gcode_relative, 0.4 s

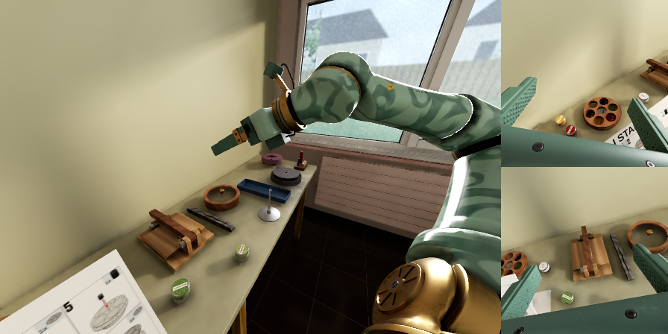R 440 -295 454, 85 18 -50, 22 -98 1, 110. L 379 365 470, 93 -24 -29, -34 -87 -37, 110. Base. Head -44 23. Camera 156 -64 553, 66 -64 -40, -69 -72 0

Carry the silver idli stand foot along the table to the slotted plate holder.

T1 G91 G1 X0.1 Y-0.3 Z-0.1
T2 G91 G1 X0.1 Y-0.3 Z0.1
M100 (base) 5.8 -111.9 -7.7
